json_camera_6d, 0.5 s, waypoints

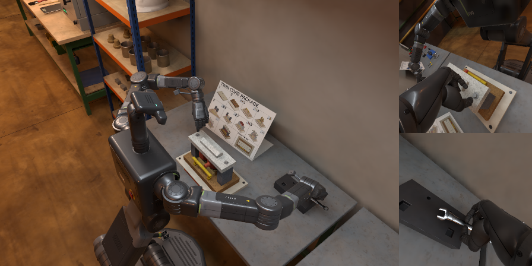R 532 314 1505, 0 73 69, 81 -40 42, 1, tips 17 35 107, 19 57 107, 6 45 63, -10 43 56, -22 42 51. L -11 -30 1607, 1 72 69, -17 -68 72, 13, tips 15 -27 125, 15 -67 126, 6 -44 74, -10 -40 66, -21 -39 59. Base. Camera 2185, 0 -72 -69
{"right": {"position": [0.532, 0.314, 1.505], "rotation": [-0.586, -0.556, 0.590, 0.811, -0.404, 0.424], "gripper": 0.001, "thumb": [0.017, 0.035, 0.107], "index": [0.019, 0.057, 0.107], "middle": [0.006, 0.045, 0.063], "ring": [-0.010, 0.043, 0.056], "little": [-0.022, 0.042, 0.051]}, "left": {"position": [-0.011, -0.030, 1.607], "rotation": [-0.986, 0.120, -0.117, -0.167, -0.679, 0.715], "gripper": 0.013, "thumb": [0.015, -0.027, 0.125], "index": [0.015, -0.067, 0.126], "middle": [0.006, -0.044, 0.074], "ring": [-0.010, -0.040, 0.066], "little": [-0.021, -0.039, 0.059]}, "base": [0.000, 0.000, 0.000]}

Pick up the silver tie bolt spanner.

{"right": {"position": [0.531, 0.321, 1.510], "rotation": [-0.596, -0.552, 0.583, 0.803, -0.411, 0.431], "gripper": 0.000, "thumb": [0.018, 0.041, 0.103], "index": [0.019, 0.053, 0.105], "middle": [0.006, 0.044, 0.064], "ring": [-0.010, 0.043, 0.055], "little": [-0.022, 0.042, 0.052]}, "left": {"position": [-0.011, -0.030, 1.607], "rotation": [-0.985, 0.126, -0.121, -0.175, -0.676, 0.715], "gripper": 0.013, "thumb": [0.015, -0.026, 0.125], "index": [0.015, -0.066, 0.125], "middle": [0.007, -0.044, 0.074], "ring": [-0.010, -0.040, 0.066], "little": [-0.021, -0.039, 0.060]}, "base": [0.000, 0.000, 0.000]}
